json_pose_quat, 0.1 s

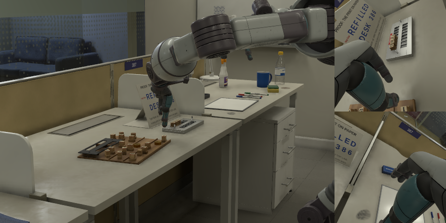R 647 -249 288, 0 0 -100, 100 0 0, 119, tips 21 -14 152, 30 130 154, 6 130 155. L 638 348 81, 2 1 -100, -59 81 0, 14, tips 21 -34 153, 23 -83 155, 8 -55 93. Base. Camera -602 2032 555, 58 -79 -20, -81 -59 0
{"right": {"position": [0.647, -0.249, 0.288], "rotation": [0.001, -0.707, -0.707, 0.000], "gripper": 0.119, "thumb": [0.021, -0.014, 0.152], "index": [0.030, 0.130, 0.154], "middle": [0.006, 0.130, 0.155]}, "left": {"position": [0.638, 0.348, 0.081], "rotation": [0.010, -0.311, 0.950, 0.002], "gripper": 0.014, "thumb": [0.021, -0.034, 0.153], "index": [0.023, -0.083, 0.155], "middle": [0.008, -0.055, 0.093]}, "base": [0.000, 0.000, 0.000]}

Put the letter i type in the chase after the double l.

{"right": {"rotation": [0.000, -0.707, -0.707, 0.000]}, "left": {"position": [0.626, 0.380, 0.071], "rotation": [0.006, -0.231, 0.973, 0.000], "index": [0.023, -0.082, 0.155]}}
